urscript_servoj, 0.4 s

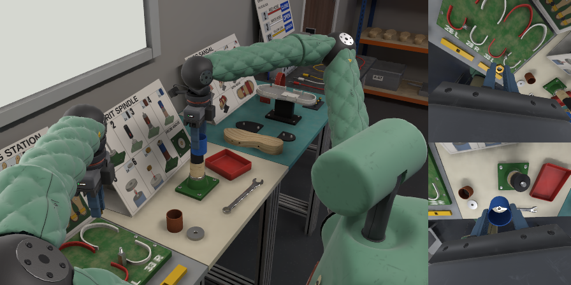R joints -22 119 46 126 123 -90 53, 533 -326 1068, 0 -1 -100, 0 -100 1, 44. L joints 141 30 -119 111 -50 78 80, 630 48 1076, 0 0 -100, 24 -97 0, 16. Torso joints 454. Camera 144 668 1681, 28 -82 -50, -94 -33 1
servoj([-0.3776, 2.0779, 0.8031, 2.2031, 2.1527, -1.5722, 0.9227]) # right
rq_move(152) # right
servoj([2.4563, 0.5280, -2.0689, 1.9415, -0.8684, 1.3609, 1.3896]) # left
rq_move(217) # left
set_torso([0.454])

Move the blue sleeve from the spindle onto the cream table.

servoj([-0.4455, 2.1281, 0.7960, 2.3356, 2.1150, -1.4164, 1.0544]) # right
rq_move(171) # right
servoj([2.4552, 0.5247, -2.0687, 1.9401, -0.8684, 1.3601, 1.3907]) # left
rq_move(233) # left
